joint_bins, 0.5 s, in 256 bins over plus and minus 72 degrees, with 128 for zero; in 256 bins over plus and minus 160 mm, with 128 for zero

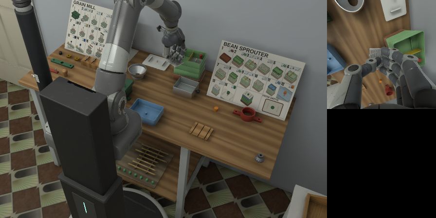R joints -9 33 -6 98 -12 49 10, 662 29 195, 14 -4 -99, 94 -32 15, 0, tips 0 -12 175, 30 6 176, 0 11 178, -30 5 176. Torso joints 817. Base. Camera -669 -621 1282, 63 33 -70, 48 -87 2

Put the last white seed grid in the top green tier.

123 143 111 97 131 160 172 0 128 128 128 128 128 128 128 128 128 128 128 128 128 128 128 128
